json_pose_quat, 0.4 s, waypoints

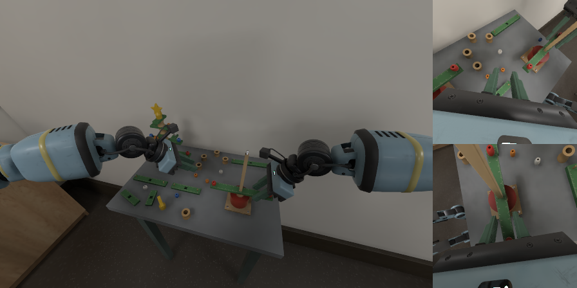R 485 -135 878, 11 48 -87, 97 -24 -1, 34. L 565 85 923, 27 -65 -71, -93 -38 0, 26. Base. Head 0 38. Camera 209 0 1299, 79 0 -62, 0 -100 0
{"right": {"position": [0.485, -0.135, 0.878], "rotation": [0.162, -0.762, -0.594, -0.199], "gripper": 0.034}, "left": {"position": [0.565, 0.085, 0.923], "rotation": [0.214, 0.768, -0.515, 0.316], "gripper": 0.026}, "base": [0.000, 0.000, 0.000], "head": [-0.004, 0.668]}

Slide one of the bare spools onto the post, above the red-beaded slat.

{"right": {"position": [0.531, -0.131, 0.915], "rotation": [0.159, -0.760, -0.598, -0.199], "gripper": 0.037}, "left": {"position": [0.565, 0.085, 0.922], "rotation": [0.212, 0.769, -0.513, 0.318]}, "head": [0.001, 0.668]}
